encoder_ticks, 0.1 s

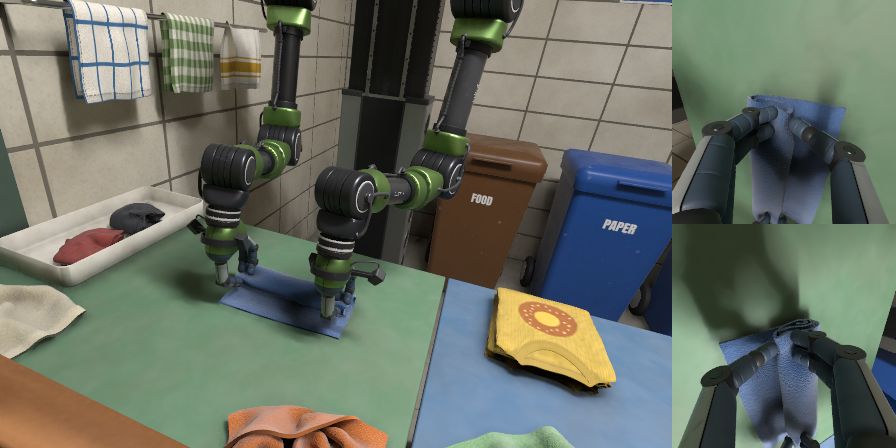R joints -14 5 98 -4 -87 -166, 459 -119 836, -40 0 -92, -92 0 40, 14, tips 0 -16 145, 12 16 146, -12 15 146. L joints -18 6 97 -5 -87 -163, 456 93 834, -40 0 -92, 92 0 -40, 13, tips 0 14 144, 12 -15 146, -12 -17 146. Torso joints 656. Base. Camera 1011 264 1273, -86 -29 -43, -36 93 8
1887,2109,3161,2004,1055,159,14,0,-16,145,12,16,146,-12,15,146,1845,2116,3148,1991,1058,197,13,0,14,144,12,-15,146,-12,-17,146,656,0,0,2048

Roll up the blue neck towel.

1887,2110,3160,2004,1055,159,0,0,-8,142,12,10,145,-12,10,144,1845,2117,3148,1991,1058,197,0,0,6,141,12,-10,144,-12,-10,144,656,0,0,2048
